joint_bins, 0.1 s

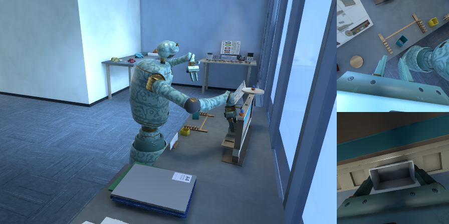R joints 83 37 -72 84 92 -104 94, 632 -250 124, 26 -9 -96, -31 -95 1, 99. L joints 115 102 -77 136 147 -100 11, 346 336 310, 25 -39 -89, -83 -55 1, 32. Torso joints 237. Base. Camera 370 -1684 744, -12 93 -35, 99 13 2

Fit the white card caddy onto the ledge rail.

129 125 127 121 132 125 124 207 128 128 128 128 128 128 128 74 128 128 128 128
